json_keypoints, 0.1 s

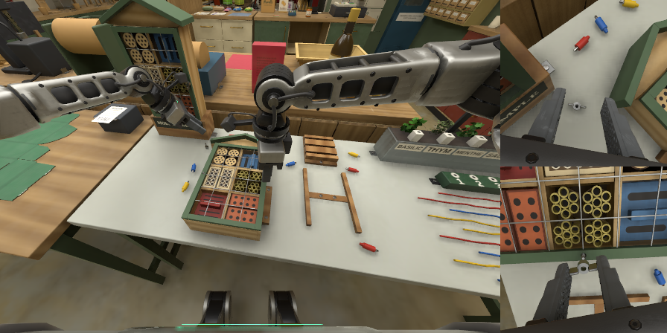R 388 -40 115, 0 0 -100, 100 2 0, 29. L 601 174 103, 27 -51 -81, -88 -47 0, 40. Base. Head 0 49. Camera 118 0 443, 66 0 -75, 0 -100 0
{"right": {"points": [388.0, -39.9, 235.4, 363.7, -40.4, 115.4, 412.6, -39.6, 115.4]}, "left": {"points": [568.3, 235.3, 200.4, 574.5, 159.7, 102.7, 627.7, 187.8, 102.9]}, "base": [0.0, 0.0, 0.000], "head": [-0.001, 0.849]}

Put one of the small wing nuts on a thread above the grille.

{"right": {"points": [388.1, -40.2, 229.3, 368.2, -40.7, 109.3, 408.2, -40.0, 109.4]}, "base": [0.1, 0.0, 0.000], "head": [-0.001, 0.847]}
